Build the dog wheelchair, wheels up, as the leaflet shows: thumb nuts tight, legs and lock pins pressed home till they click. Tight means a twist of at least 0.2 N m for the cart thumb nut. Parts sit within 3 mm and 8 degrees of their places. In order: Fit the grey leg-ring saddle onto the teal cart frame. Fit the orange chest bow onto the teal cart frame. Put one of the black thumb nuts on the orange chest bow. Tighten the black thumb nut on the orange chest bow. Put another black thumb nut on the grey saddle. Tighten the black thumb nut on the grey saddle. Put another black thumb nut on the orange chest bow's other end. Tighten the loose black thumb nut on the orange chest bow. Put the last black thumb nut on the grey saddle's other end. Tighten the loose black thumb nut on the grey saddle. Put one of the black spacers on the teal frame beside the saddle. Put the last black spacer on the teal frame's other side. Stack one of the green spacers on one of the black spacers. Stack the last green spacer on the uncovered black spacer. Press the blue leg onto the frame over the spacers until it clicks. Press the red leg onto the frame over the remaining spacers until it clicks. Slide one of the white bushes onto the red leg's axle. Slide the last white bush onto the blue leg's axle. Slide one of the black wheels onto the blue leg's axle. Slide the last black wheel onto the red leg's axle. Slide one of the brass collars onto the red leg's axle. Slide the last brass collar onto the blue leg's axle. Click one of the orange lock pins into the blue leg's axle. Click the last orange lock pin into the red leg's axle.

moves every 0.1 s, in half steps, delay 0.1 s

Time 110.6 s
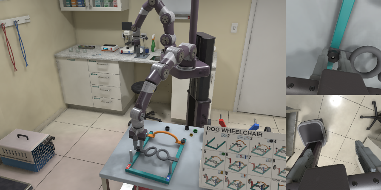C526 R481642743501600500477500597094e519531722 L486714513499600500592501461031e519611554

L502498501500502500500
L502498501500492500500
L501498502500452500500
L501496502500412500500
L502496501500394500500
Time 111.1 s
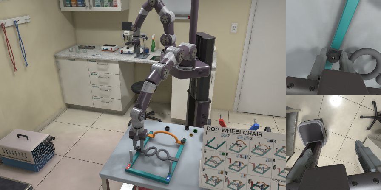C526 R481642743501600500477500597094e519531722 L486714513499600500599501484031e519611554

L502498501500392500500
L502498501500392500500
L500498500500392500500
L500498500502390499500
L501498502502392499500
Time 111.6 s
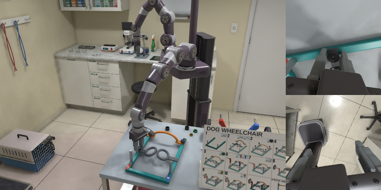C526 R481642743501600500477500597094e519531722 L486714513499600499563501577031e519610554

L502498501500390500500
L502498501500392500500
L502498501500392500500
L502496501500392500500
L501496502501392502500
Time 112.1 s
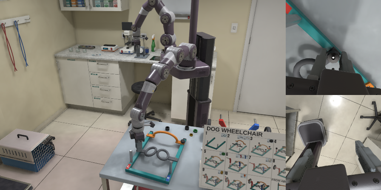C526 R481642743501600500477500597094e519531722 L486714513499600499455500589031e519610554

L501498502502390501500
L502498501502392499500
L502498501500392500500
L501498502500392500500
L501498502502392499500
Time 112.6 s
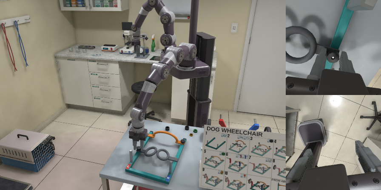C526 R481642743501600500477500597094e519531722 L486714513499600499401499516031e519610554

L502498501500392500500
L502498501500390500500
L501496502501392502500
L501498502500398500500
L502498501500438500500
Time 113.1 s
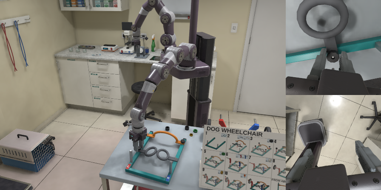C526 R481642743501600500477500597094e519531722 L486714513499600500436499423031e519610554

L502498501500480500500
hold
hold
hold
L503496503500500500469
hold
